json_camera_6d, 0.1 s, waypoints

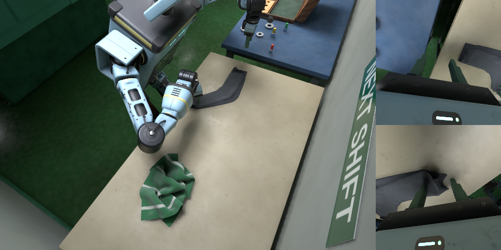R 20 -116 1164, 10 38 92, -97 23 1, 57. L 327 -449 1245, 5 56 83, -37 78 -51, 55. Base. Camera 1730, -5 -57 -82
{"right": {"position": [0.020, -0.116, 1.164], "rotation": [0.212, 0.894, -0.394, -0.972, 0.235, 0.010], "gripper": 0.057}, "left": {"position": [0.327, -0.449, 1.245], "rotation": [0.926, 0.281, -0.250, -0.373, 0.778, -0.506], "gripper": 0.055}, "base": [0.000, 0.000, 0.000]}

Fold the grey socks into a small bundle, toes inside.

{"right": {"position": [0.030, -0.118, 1.170], "rotation": [0.210, 0.899, -0.385, -0.972, 0.234, 0.015], "gripper": 0.020}, "left": {"position": [0.326, -0.449, 1.245], "rotation": [0.926, 0.281, -0.250, -0.373, 0.778, -0.506], "gripper": 0.055}, "base": [0.000, 0.000, -0.001]}
